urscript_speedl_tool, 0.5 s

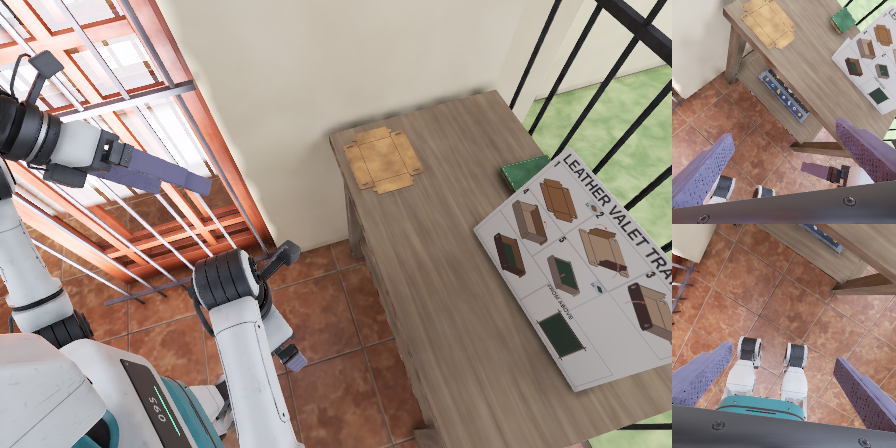R -154 651 151, 0 100 0, 64 0 -77, 128. L -283 454 331, 50 85 18, 84 -43 -34, 128. Base. Camera 896, -6 87 49, 100 7 0

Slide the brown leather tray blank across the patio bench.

speedl(in_tool([0.000, -0.002, 0.000, 0.00, 0.00, 0.00]), a=5) # right
rq_move(0) # right
speedl(in_tool([0.001, -0.001, 0.000, 0.00, 0.00, 0.00]), a=5) # left
rq_move(0) # left
set_base([0.281, 0.019, 0.269])
